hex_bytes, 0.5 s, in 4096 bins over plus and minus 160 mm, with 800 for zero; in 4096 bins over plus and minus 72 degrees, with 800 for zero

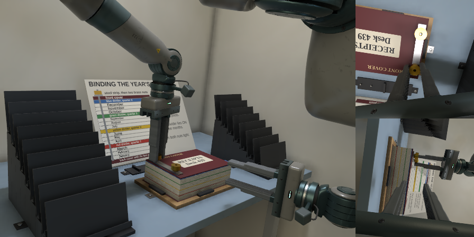R 169 290 736, -83 1 56, -1 -100 1, 40. L -30 287 809, 0 100 0, -50 0 -87, 24. Base. Camera 383, 2 21 98, 100 -10 0

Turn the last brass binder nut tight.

800800800800800800AFE8018018048017FFEA3FFF800800800
